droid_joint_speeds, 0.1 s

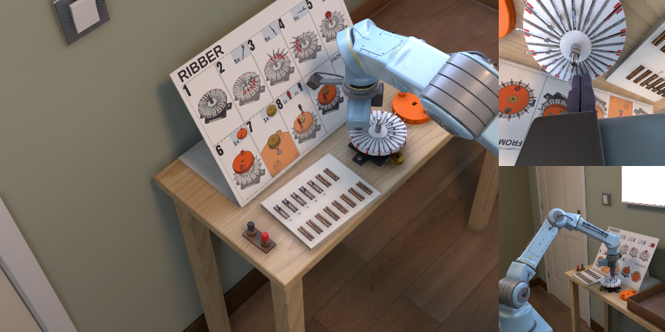R joints -29 48 -45 89 18 70 97, 626 18 827, 0 0 -100, -60 80 0, 0. Torso joints 397. Camera 4 796 1887, 51 -40 -77, -69 -72 -8

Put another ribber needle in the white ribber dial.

[0.00, 0.03, 0.01, 0.01, 0.04, -0.04, 0.00, 1.00, 0.000]
